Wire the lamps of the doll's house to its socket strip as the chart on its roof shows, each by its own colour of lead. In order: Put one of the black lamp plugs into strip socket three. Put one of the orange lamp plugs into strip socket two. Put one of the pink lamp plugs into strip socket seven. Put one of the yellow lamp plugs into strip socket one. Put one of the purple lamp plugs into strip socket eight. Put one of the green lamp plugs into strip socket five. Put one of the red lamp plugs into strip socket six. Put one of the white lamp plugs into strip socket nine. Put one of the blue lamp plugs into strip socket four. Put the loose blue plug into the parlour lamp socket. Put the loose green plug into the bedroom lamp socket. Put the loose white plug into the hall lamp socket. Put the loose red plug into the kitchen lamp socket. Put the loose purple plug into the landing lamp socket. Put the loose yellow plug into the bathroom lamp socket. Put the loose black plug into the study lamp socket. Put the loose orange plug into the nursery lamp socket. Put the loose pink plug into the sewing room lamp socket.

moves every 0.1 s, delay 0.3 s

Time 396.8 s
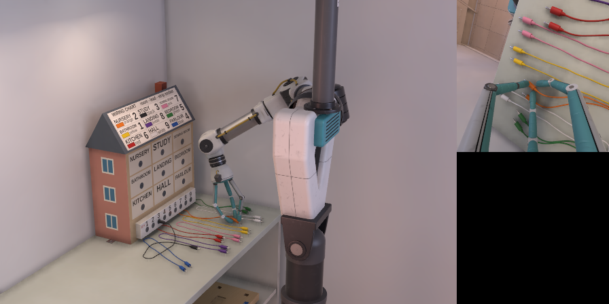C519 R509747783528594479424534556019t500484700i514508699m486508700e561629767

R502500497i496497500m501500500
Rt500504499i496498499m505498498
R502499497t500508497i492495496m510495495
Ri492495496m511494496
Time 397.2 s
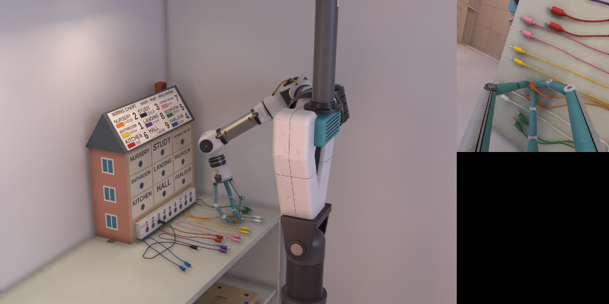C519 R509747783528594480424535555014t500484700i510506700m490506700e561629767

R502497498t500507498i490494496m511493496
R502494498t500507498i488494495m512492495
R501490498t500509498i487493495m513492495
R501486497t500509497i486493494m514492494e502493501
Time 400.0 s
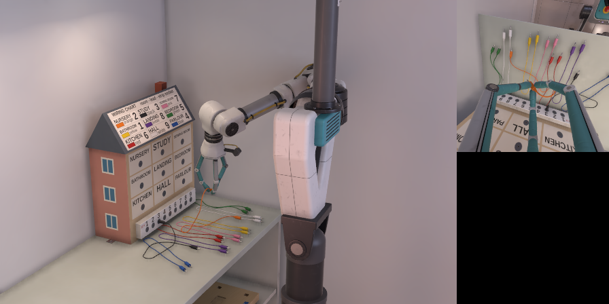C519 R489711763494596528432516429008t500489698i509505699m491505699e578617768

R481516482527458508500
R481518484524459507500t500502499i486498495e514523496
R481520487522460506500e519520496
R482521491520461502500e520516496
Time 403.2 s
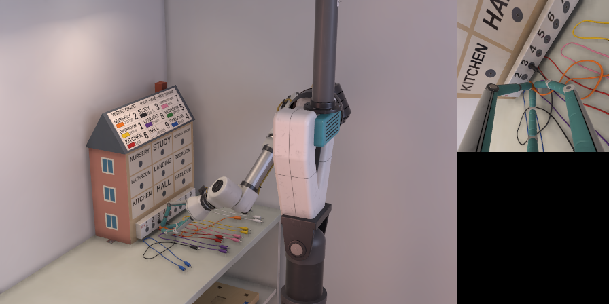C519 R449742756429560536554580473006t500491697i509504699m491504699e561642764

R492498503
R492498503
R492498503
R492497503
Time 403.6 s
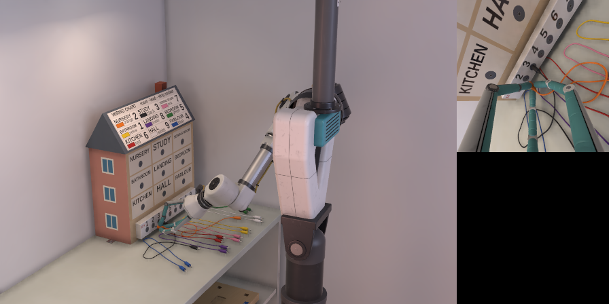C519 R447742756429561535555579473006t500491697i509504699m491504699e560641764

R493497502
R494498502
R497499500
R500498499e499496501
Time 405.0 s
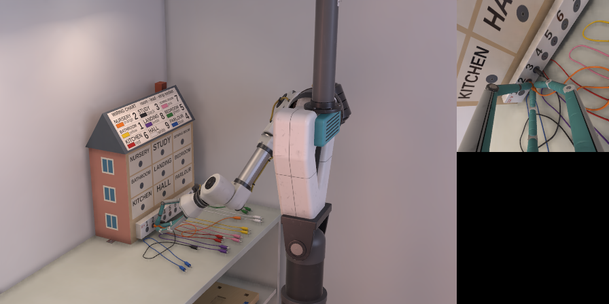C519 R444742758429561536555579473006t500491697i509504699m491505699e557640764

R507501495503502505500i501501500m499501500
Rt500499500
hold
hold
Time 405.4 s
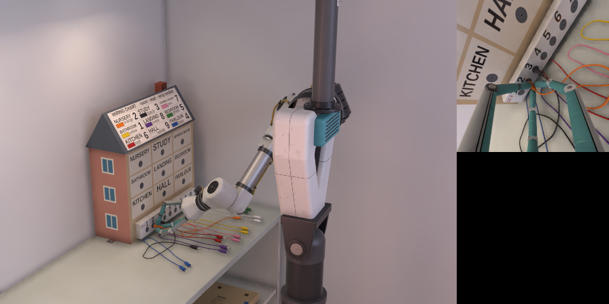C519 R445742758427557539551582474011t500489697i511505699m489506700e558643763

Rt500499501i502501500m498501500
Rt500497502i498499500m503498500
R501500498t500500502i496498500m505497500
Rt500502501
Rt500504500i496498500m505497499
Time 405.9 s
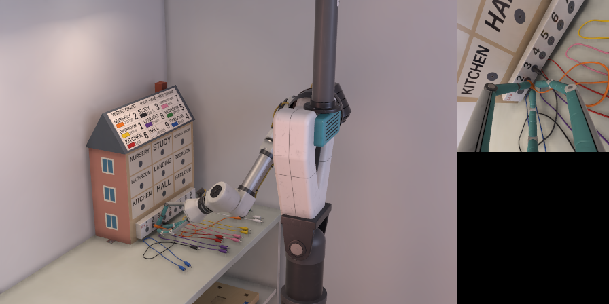C519 R446742757426555540548584475014t500488698i512506699m488507700e558644763

Rt500501500i496498500m505497500
R500498499i499500500m502499500
R499497499t500507497i492496496m509495496
R497497500t500511496i489494495m512493494
R496497501t500511496i487493494m513492493
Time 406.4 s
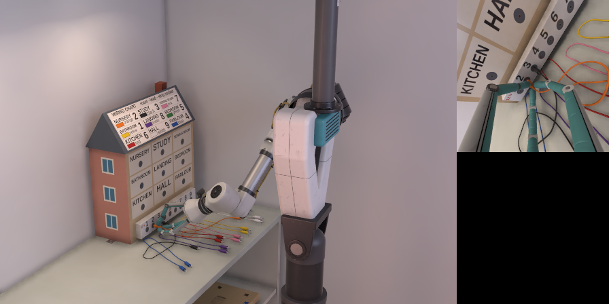C519 R446742757426555540548584475007t500487700i508504700m493504700e558644763

Rt500511496i486492494m514491493
Rt500511497i485491494m516490493
Rt500512496i484490493m517489492
Rt500513496i482489492m518488491
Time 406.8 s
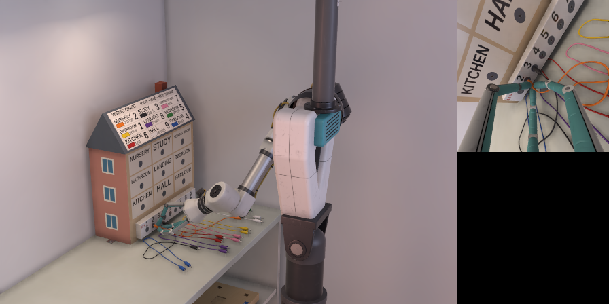C519 R446742757426555540549584474005t500490698i507504699m494504700e558644763

Rt500513495i481489491m520487490
Rt500514495i480488491m521487490
R497497501
R497496501
R495496502
R494496503
R492496503
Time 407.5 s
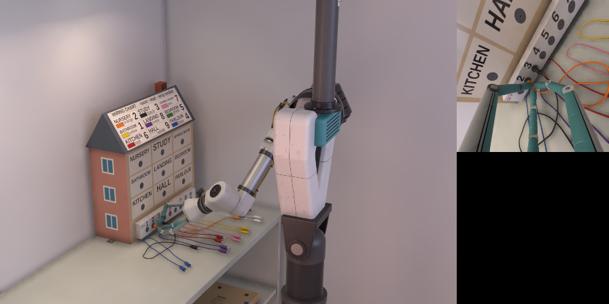C519 R446742757426555540549584474004t500491698i507505699m494505699e558644763

R492496504
R491496504
hold
R497499501
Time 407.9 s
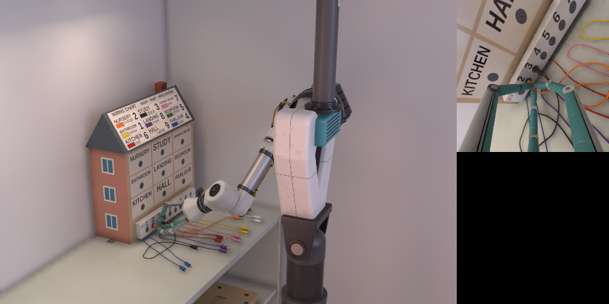C519 R445742757427555540549583474004t500492698i507505699m494506699e558644763

R500499499
R501500499
hold
hold
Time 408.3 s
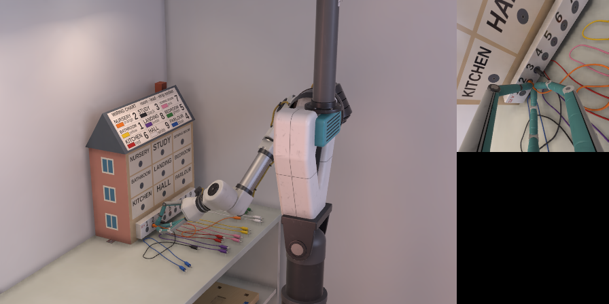C519 R444741758427555540549583474003t500493698i507506699m494506699e557644763

hold
Rt500508497i486491494m514490493
Rt500499500i498498498m502497498
Rt500493501i506503500m493503500
Rt500493501i507504500m492504500
Rt500494501i507504501m492503500
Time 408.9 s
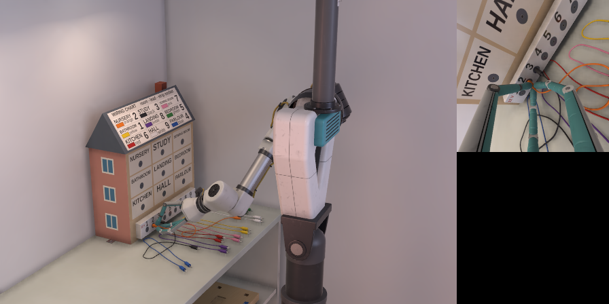C519 R444742758426555540548584475004t500491698i507504699m494505699e558644763

R502498498t500498501i503501501m497501501
R509496494
R518494491t500501500m501500500
R532490487499501500500i499500500
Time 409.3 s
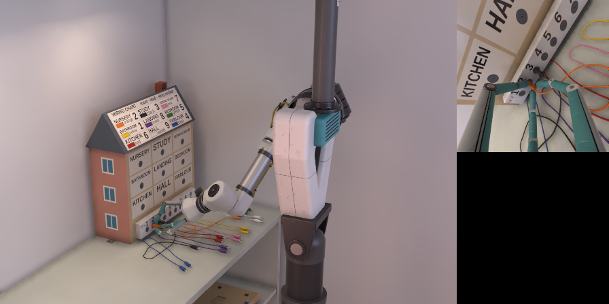C519 R444742758426555540548584475019t500484699i513508699m486508699e558644763

R542487485495503500500
R545485487485510501500e538483507
R541485491473518501500
R533487495465526500500
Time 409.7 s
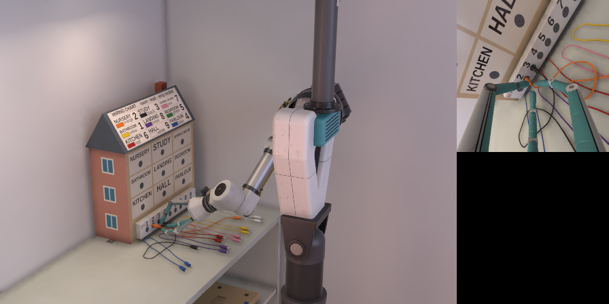C519 R452740755427555540548583474019t500484700i514508700m486508700e562643764

R527489496461530499500
R524490497461533498500
R522490499463536498500
R522491500465538496500
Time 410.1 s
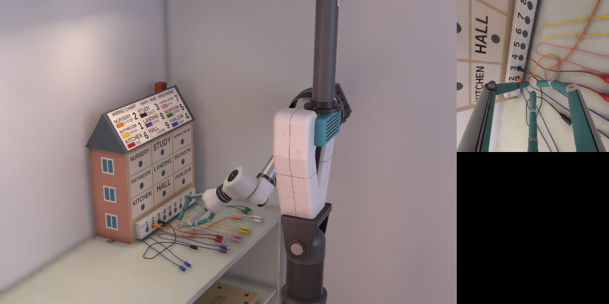C519 R466736752435567536537569438019t500484700i514508700m486508699e575637766

R522492500467540495500
R521492500469541493500
R521493500471543492500e504485502
R521494501473544491500
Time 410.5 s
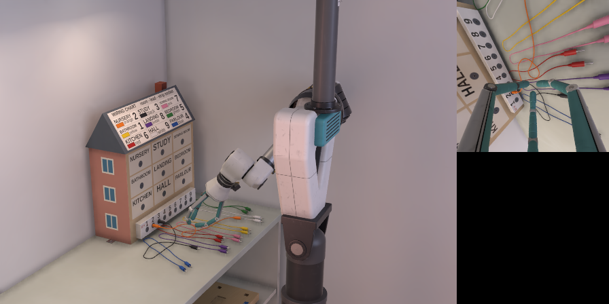C519 R475734752451583526502531405019t500484700i514508700m486508699e582632766

R520495502475546489500
R519496502478547488500
R518497503481547486500
R518498503484548485500
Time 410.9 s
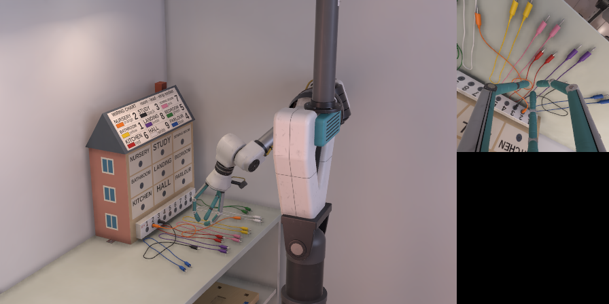C519 R484733752470594515453499412019t500484700i514508700m486508699e584627767

R517498503486549483500
R516499503489549482500e478498502
R515501504491549480500e476498502
R514502504494549479500
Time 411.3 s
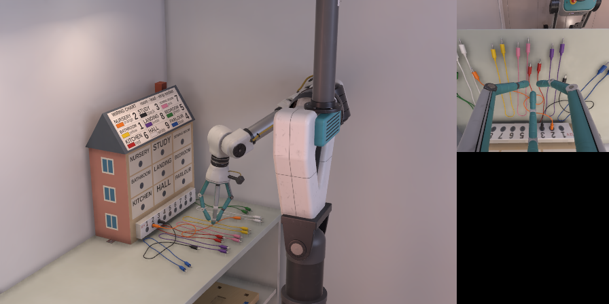C519 R492733753491600504411494455019t500484700i514508700m486508699e581625767

R514504504497548478500
R514505504499542479500
R514507504501534482500
R514509503501522488500
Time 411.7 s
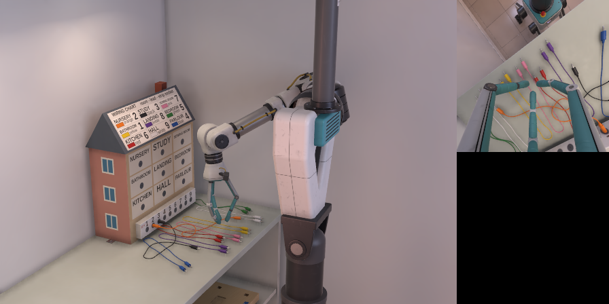C519 R499734754514599491402515514019t500484700i514508700m486508699e574625768

R513511503501511493500
R510509502
R506506501
R502503500
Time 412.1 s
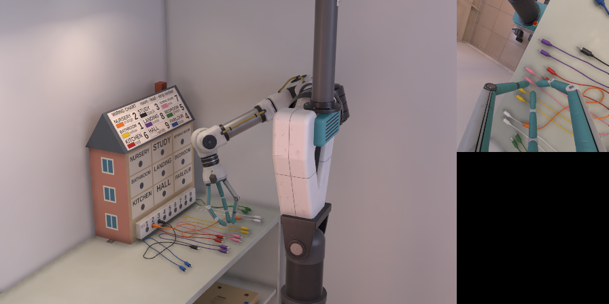C519 R504737755528594482419533549019t500484700i514508700m486508699e567627768

hold
hold
hold
hold
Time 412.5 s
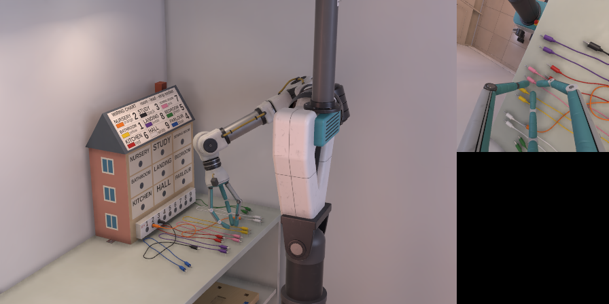C519 R506739756529594482421535550019t500484700i514508700m486508699e567628768

R501498498
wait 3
R504508497500501500500
R508517495500502501500
R509521494
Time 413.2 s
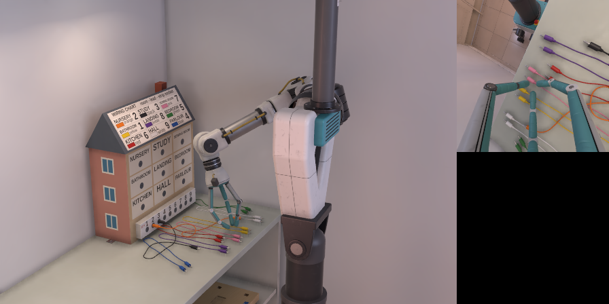C519 R506739755529594482420534550019t500484700i514508700m486508699e567628768

R508517495e501505499
R504511496e498501500
R503507497
R502503497
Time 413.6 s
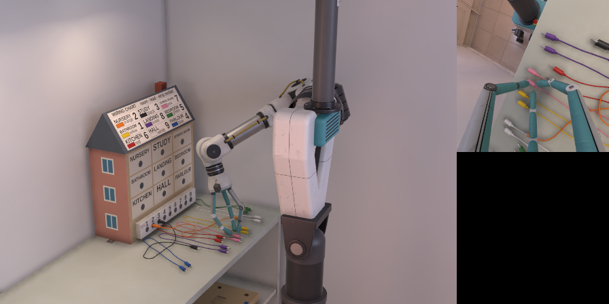C519 R508744754529594481421534551019t500484700i514508700m486508699e568630767

R503500497
R504500497
R504500497i501500500
hold
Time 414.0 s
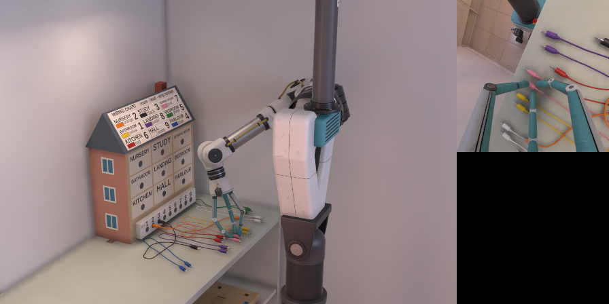C519 R509747754528594482421534551019t500484699i513508700m486508699e567630767

hold
R502500498
hold
hold
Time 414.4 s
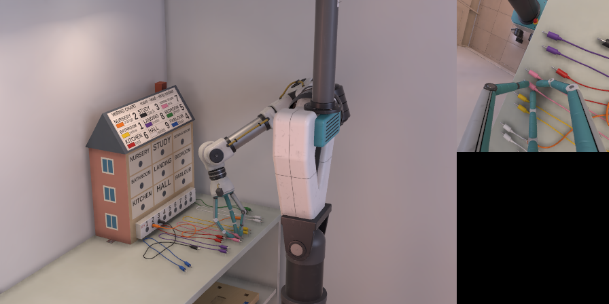C519 R510747753528594482421534551019t500485699i514508699m486508699e568630767

hold
Rt500499500m499500500
Rt500499501
Ri497498500m503498500
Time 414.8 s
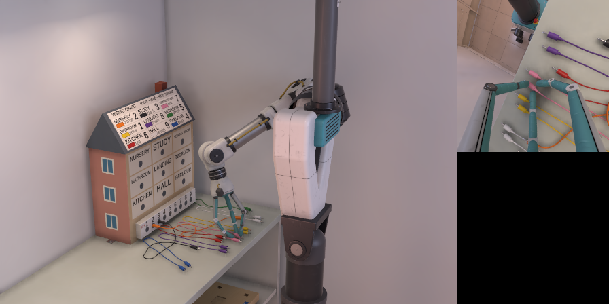C519 R510747753528594482421534551019t500484699i514508699m486508699e568630767

R502500498500499500500t500499500i496498500m504498500
Ri496498500m504498500
Ri496498500m504498500
R502499498i496498500m500500501
Rt500501500i497499499m502499499
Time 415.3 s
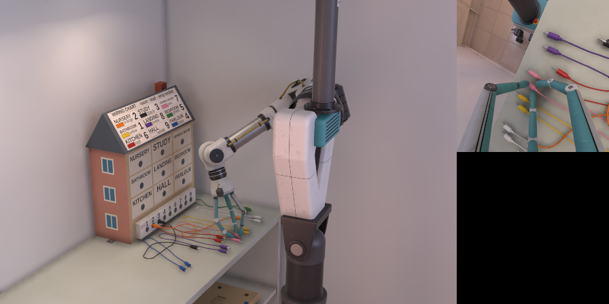C519 R510747753528594482421534551016t500484700i512506699m488507699e568630767

R502499498t500506499i493496497m508496497
R502498498t500509497i489494495m512494495
R502496498t500509497i488493495m513493495
R502492498t500509497i486492494m515492494
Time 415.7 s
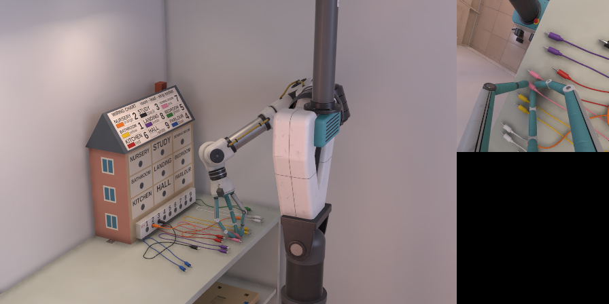C519 R510747753528594482421534550014t500484699i510505700m489506700e568630767

R501488498
R502485497i486493494
R502484497
hold
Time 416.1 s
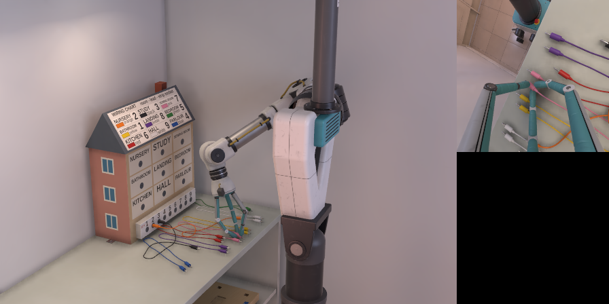C519 R511747753528594482421534551010t500486698i509504699m491505699e569630767

hold
hold
R500498499
hold
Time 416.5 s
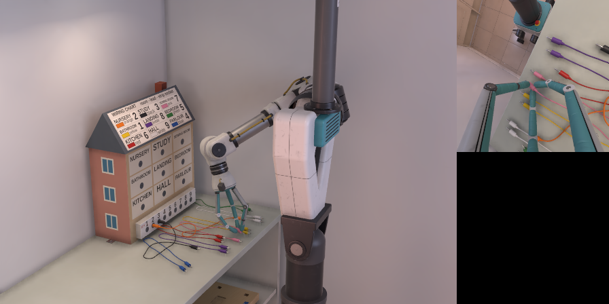C519 R511742752528594482421534551010t500486698i509504699m491505699e571628768

R501495499i486494495m513493495
R500488499
R500478499500499500500
R499465501500496502500t500508498i487495495
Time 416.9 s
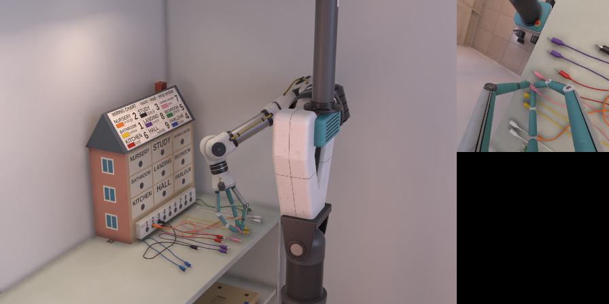C519 R511742752528594482421534551010t500486698i509504699m491505699e571628768

R498456503500490505500
R497452507500480509500
R496454509500470513500
R495461510501463514500
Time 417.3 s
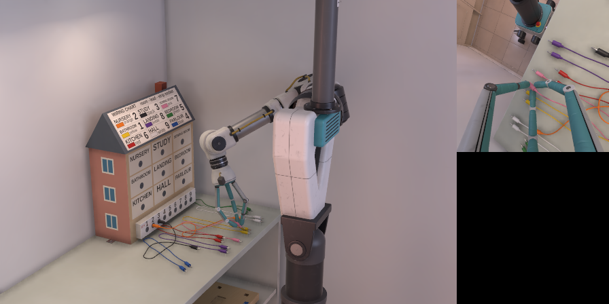C519 R511735753528594482420533549010t500486698i509504699m491505699e573626768

R494468510502459514500
R493475511505456511500
R491480512508454508500e513492499
R490485512512454505500
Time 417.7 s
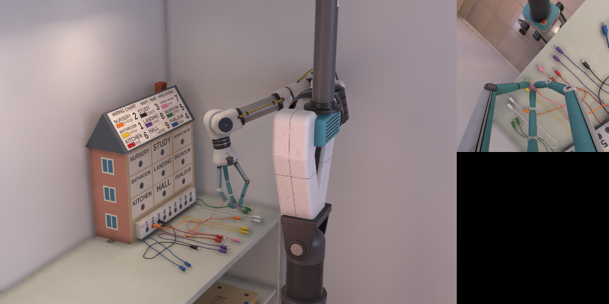C519 R509720757519598490404520521010t500486699i509505699m491505699e583620768

R489488512515454503500t500504499m514495495
R489493511520454500500
R489497511524454499500
R489502511528454499500
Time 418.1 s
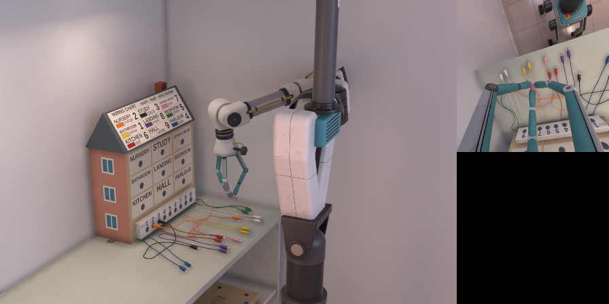C519 R505712763508599506406510468008t500488698i509504699m490504699e588618767

R489505512530455499500t500505498i486496495m514496495
R490509512531456501500m515496495
R490511513530457502500
R490514513528458503500t500504499i487496495m514496495
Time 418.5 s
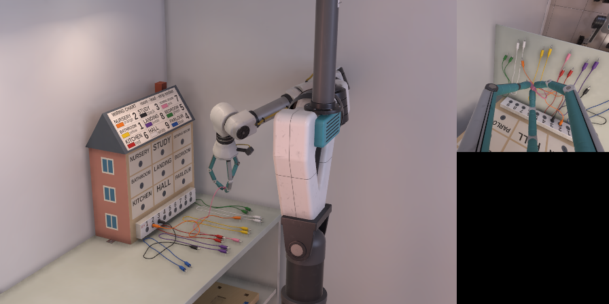C519 R501711769497594535437526427009t500488698i509504699m491504699e588620767

R490516515526459502500
R490519515523460500500t500503499
R490520516520461497500i486496495m515496494
R489521515518463493500
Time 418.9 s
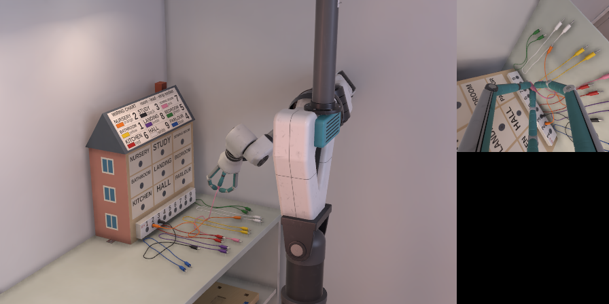C519 R495714776471576558479554419008t500489698i509505699m491505699e593624765

R489522516518465490500
R487523515520467486500m514497495e494499502
R485524515522470485500e484503504
R481527515525474486500e473513505
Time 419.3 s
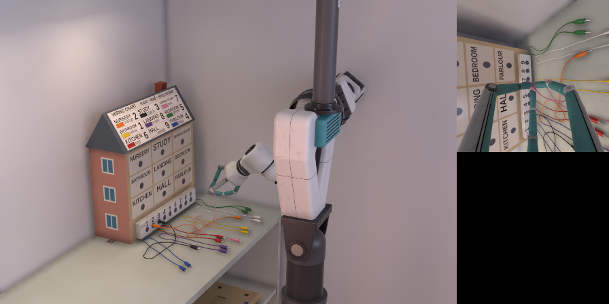C519 R489720782446563556518574435008t500489698i509505699m491505699e599624764

R479532515525479489500t500503500e466520505
R476533515518486493500
R475529514510493497500t500502499
R478521512i486497495
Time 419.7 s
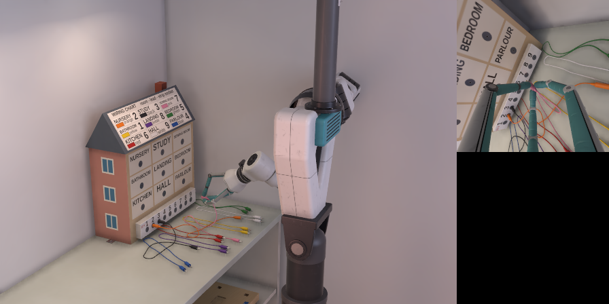C519 R483729787437559550551580469008t500489698i509505699m491505699e594626765

R483512508
R490505505
R494500502t500502500m515497495
R498499500
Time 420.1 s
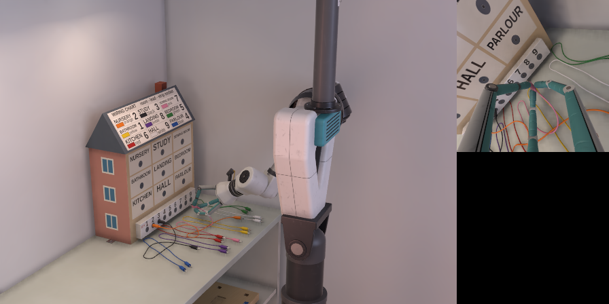C519 R474740793434555551558580490009t500488698i509505699m491505699e582633766

Ri485497495
hold
hold
hold
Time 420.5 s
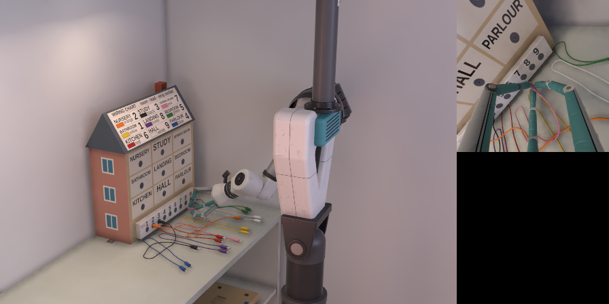C519 R472742795434555551558581489009t500488698i509505699m491505699e579635766

hold
hold
hold
hold
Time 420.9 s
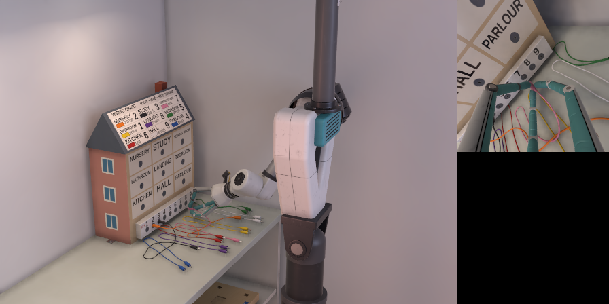C519 R471742795434555551558580489009t500488698i509505699m491505699e579635766

R499497499499501497500t500504499i481495492m519495492
R497496500498501495500t500508497i475492489m524492490
R496496500497502494500t500509497m525492489
R496496500497502494500i475492489
